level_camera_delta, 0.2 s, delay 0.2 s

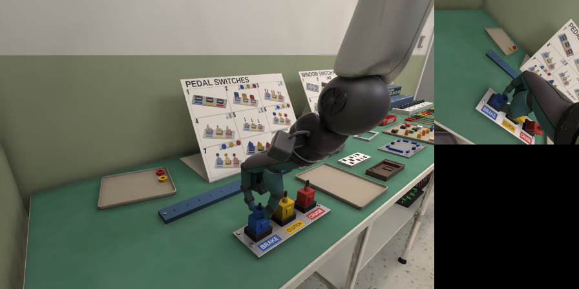R 77 262 355, -1 100 0, -66 0 75, 9, tips 14 28 125, 17 61 126, 6 45 70, -10 42 62, -21 41 55. Base. Camera 330, 0 36 93, 100 0 0

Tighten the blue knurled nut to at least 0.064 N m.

R500500500500500500506t503496500i497506500m500500499r500500500l500500500
